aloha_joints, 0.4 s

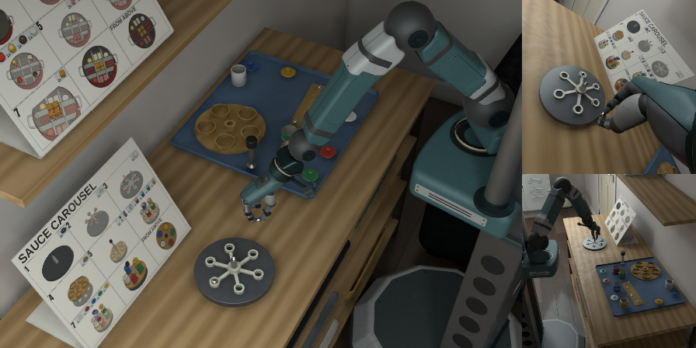R joints -50 37 114 -8 0, 403 431 119, 0 -1 -100, 64 77 0, 3, tips 15 33 125, 16 58 126, 6 44 65. Torso joints 666. Base. Camera -294 1330 1473, 42 -55 -73, -79 -61 0
[-0.872, 0.640, 1.994, -0.135, -0.007, 0.04, 0.015, 0.033, 0.125, 0.016, 0.058, 0.126, 0.006, 0.044, 0.065, 0.666, 0.000, 0.000, 0.000]

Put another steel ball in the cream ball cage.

[-1.014, 0.794, 1.767, -0.070, -0.003, 0.00, 0.016, 0.041, 0.122, 0.017, 0.051, 0.123, 0.006, 0.044, 0.065, 0.666, 0.000, 0.000, 0.000]
